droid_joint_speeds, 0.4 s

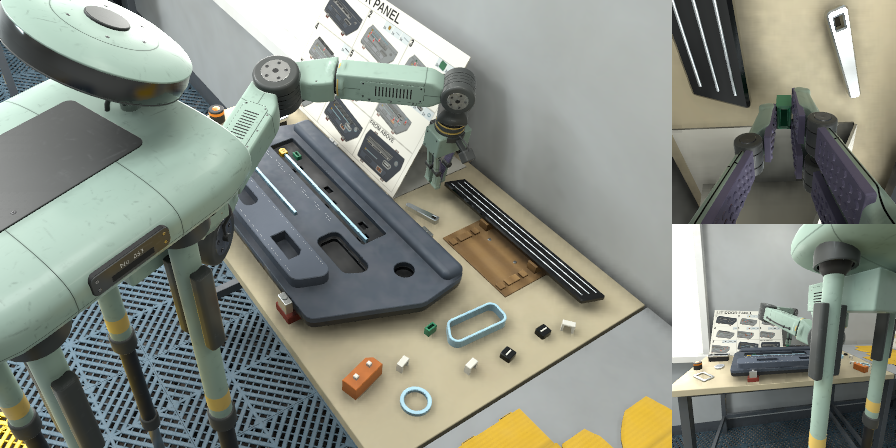R joints -22 105 92 83 81 94 52, 778 -174 891, 5 11 -99, -92 38 0, 11. Torso joints 618. Base. Camera -319 -746 1903, 57 45 -69, 62 -78 0

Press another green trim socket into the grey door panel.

[-0.07, 0.23, -0.19, -0.05, -0.20, 0.24, 0.06, 1.00, 0.000, 0.000, 0.000, 0.000]
